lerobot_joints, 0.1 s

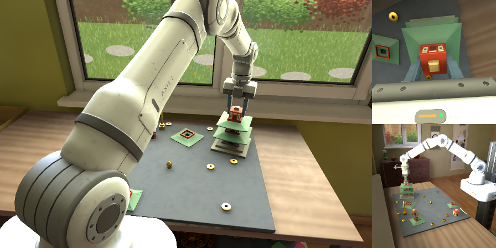R joints 25 52 69 0 59 -9, 674 -284 170, 0 0 -100, -28 -96 0, 43. Torso joints 486. Base. Camera -159 -167 600, 86 7 -51, 10 -99 2
{"j1.pos": 24.9, "j2.pos": 52.2, "j3.pos": 68.9, "j4.pos": 0.3, "j5.pos": 58.8, "j6.pos": -8.8, "grip.pos": 40, "t1.pos": 486.2, "forward.pos": 0.0, "left.pos": 0.0, "turn_left.pos": 0.0}

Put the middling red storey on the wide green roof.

{"j1.pos": 24.9, "j2.pos": 52.3, "j3.pos": 69.3, "j4.pos": 0.3, "j5.pos": 58.2, "j6.pos": -8.8, "grip.pos": 34, "t1.pos": 486.3, "forward.pos": -0.1, "left.pos": 0.0, "turn_left.pos": 0.0}
